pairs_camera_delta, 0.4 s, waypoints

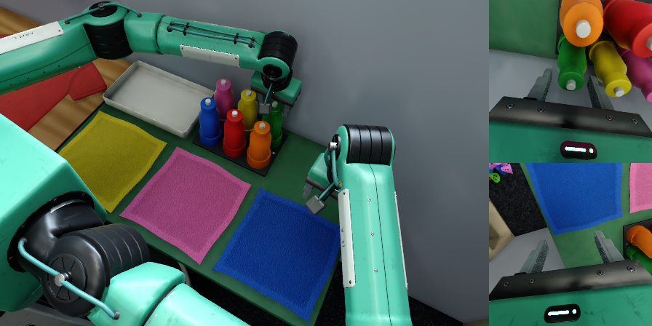R 167 83 693, -5 50 86, -83 -50 25, 77. L 79 -147 888, 6 35 94, -88 -42 21, 59. Base. Camera 841, 4 -51 -86

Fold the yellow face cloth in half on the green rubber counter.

R: position x=+0 y=+0 z=+0 | L: position x=-8 y=-22 z=-41 rotation rx=-0.2 ry=+0.4 rz=-0.2 grip=-3 | base forward=+0 left=+0 turn_left=+0.0
